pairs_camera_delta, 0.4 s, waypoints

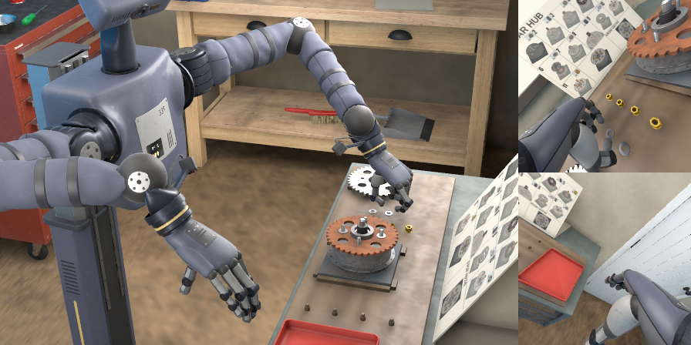R -61 190 1166, 4 88 48, 91 17 -38, 96, tips 15 -12 123, 21 106 124, 4 106 125, -13 107 122, -28 104 102. L 307 87 1786, 4 88 48, -74 -29 60, 17, tips 17 -24 107, 17 -68 108, 7 -43 69, -10 -40 60, -22 -40 55. Base. Camera 1826, -4 -88 -48

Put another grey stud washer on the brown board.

R: position x=+0 y=+0 z=+0 | L: position x=-35 y=-37 z=-70 rotation rx=-1.1 ry=-23.2 rz=-12.3 grip=+1 thumb thumb_x=+0 thumb_y=+0 thumb_z=-1 index index_x=+0 index_y=-1 index_z=+0 middle middle_x=+0 middle_y=+0 middle_z=+4 ring ring_x=+0 ring_y=+0 ring_z=+5 little little_x=+0 little_y=+0 little_z=+3 | base forward=+0 left=+0 turn_left=+0.0
